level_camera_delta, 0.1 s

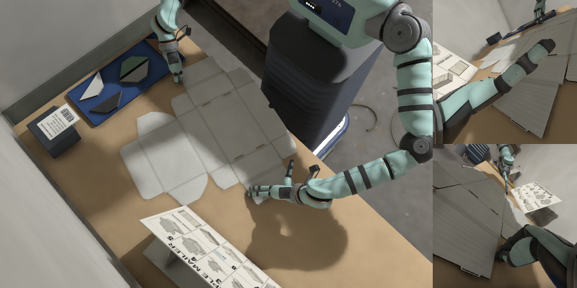R -123 1383 853, 3 99 -14, 22 -14 -97, 0, tips 11 41 102, 18 37 103, 4 39 104. L 199 1401 450, -1 97 25, 100 1 0, 81, tips 102 -1 27, 23 -120 81, 4 -128 86. Base. Camera 2194, 1 92 40, 100 -1 0

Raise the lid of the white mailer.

R506499503500500500500t507530479i497479486m501489493 L526502508501507499500t500500500m498501502
